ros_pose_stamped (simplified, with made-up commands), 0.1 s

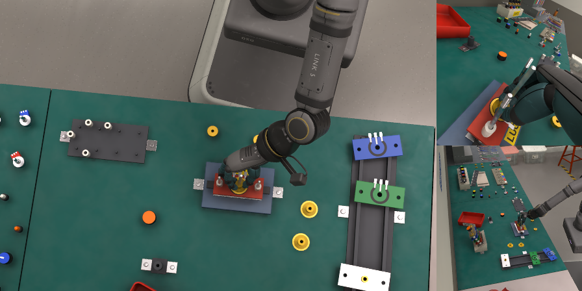R 506 25 53, 39 6 -92, 23 -97 4, 8, tips 12 28 105, 18 48 105, 4 49 103. Base. Camera 703 50 1344, -20 -6 -98, -27 96 -1
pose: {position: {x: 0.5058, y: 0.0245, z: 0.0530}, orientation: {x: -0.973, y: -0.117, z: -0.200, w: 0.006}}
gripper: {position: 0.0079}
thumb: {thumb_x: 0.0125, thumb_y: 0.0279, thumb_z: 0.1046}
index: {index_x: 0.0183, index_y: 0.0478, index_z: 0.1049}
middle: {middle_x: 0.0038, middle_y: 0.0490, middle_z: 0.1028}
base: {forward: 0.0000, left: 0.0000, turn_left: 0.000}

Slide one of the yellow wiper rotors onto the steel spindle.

pose: {position: {x: 0.5067, y: 0.0252, z: 0.0488}, orientation: {x: -0.973, y: -0.117, z: -0.199, w: 0.005}}
gripper: {position: 0.0084}
thumb: {thumb_x: 0.0129, thumb_y: 0.0277, thumb_z: 0.1037}
index: {index_x: 0.0178, index_y: 0.0517, index_z: 0.1049}
middle: {middle_x: 0.0038, middle_y: 0.0543, middle_z: 0.1047}
